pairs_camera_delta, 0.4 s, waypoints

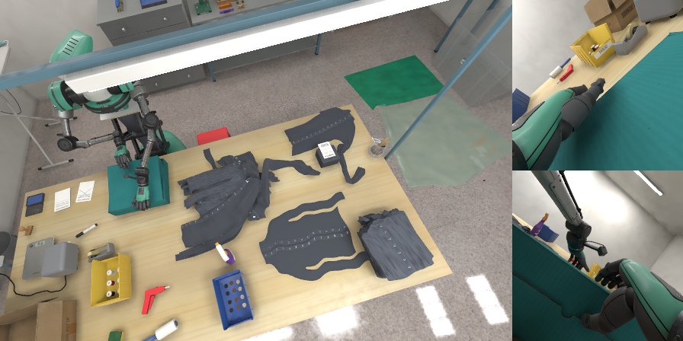R -834 -38 1576, 30 90 33, 18 28 -94, 61, tips 16 9 125, 21 85 125, 4 85 125, -12 86 122, -27 89 109. L -706 209 1522, 0 61 79, 6 -79 61, 0, tips 64 -96 80, 23 -79 104, 5 -84 111, -13 -78 105, -32 -67 91. Base. Camera 1450, -8 -44 -90

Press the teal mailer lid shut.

R: position x=-5 y=-8 z=+20 rotation rx=+14.9 ry=-5.4 rz=+1.5 grip=+7 thumb thumb_x=-1 thumb_y=-5 thumb_z=+0 index index_x=+0 index_y=+3 index_z=+0 middle middle_x=+1 middle_y=+3 middle_z=+0 ring ring_x=+0 ring_y=+3 ring_z=+0 little little_x=+0 little_y=+2 little_z=+0 | L: position x=+0 y=+0 z=+0 rotation rx=-0.4 ry=-0.2 rz=+0.2 thumb thumb_x=+0 thumb_y=+0 thumb_z=+0 index index_x=+1 index_y=+1 index_z=-1 middle middle_x=+0 middle_y=+0 middle_z=+0 ring ring_x=+0 ring_y=+0 ring_z=+0 little little_x=+1 little_y=-1 little_z=+0 | base forward=+0 left=+0 turn_left=+0.0
